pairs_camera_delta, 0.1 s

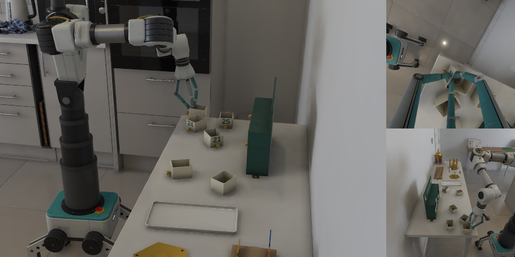R -10 -91 2141, 16 88 44, 96 -3 -29, 0, tips 0 -5 197, 3 4 199, -3 4 199. Base. Camera 879, 0 -91 -42

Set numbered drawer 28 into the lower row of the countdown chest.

position x=+5 y=-37 z=-26 rotation rx=-1.7 ry=-3.0 rz=+5.3 grip=+79 thumb thumb_x=+0 thumb_y=+39 thumb_z=-21 index index_x=-48 index_y=-30 index_z=-37 middle middle_x=+48 middle_y=-30 middle_z=-37 | base forward=+0 left=+0 turn_left=+0.0
